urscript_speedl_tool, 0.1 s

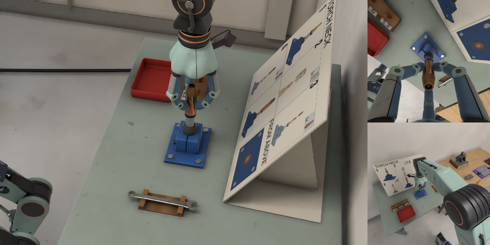R 43 775 895, 1 100 0, 12 0 -99, 18, tips 0 -17 146, 14 9 146, -15 8 146. Camera 907, 2 68 73, 100 -4 0

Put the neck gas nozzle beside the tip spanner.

speedl(in_tool([0.000, -0.001, -0.012, 0.00, 0.00, 0.00]), a=5)
rq_move(227)
set_thumb([0.000, 0.000, 0.000])
set_index([0.000, 0.000, 0.000])
set_middle([0.000, 0.000, 0.000])
